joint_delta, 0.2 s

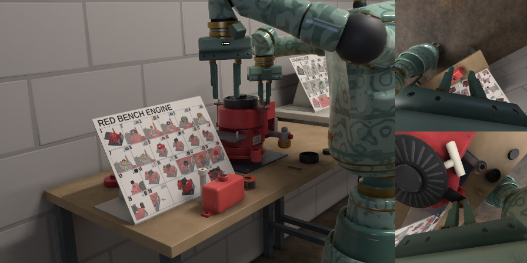R joints 89 44 -76 135 134 -125 -144, 342 -153 990, 0 0 -100, -99 -14 0, 12. L joints 111 66 -81 96 152 -140 1, 468 399 1111, 1 -1 -100, 100 10 0, 34. Torso joints 304. Base. Camera 458 1359 1263, 8 -97 -24, -100 -7 -5

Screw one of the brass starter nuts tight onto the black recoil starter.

R489499498500486502498488 B500500500
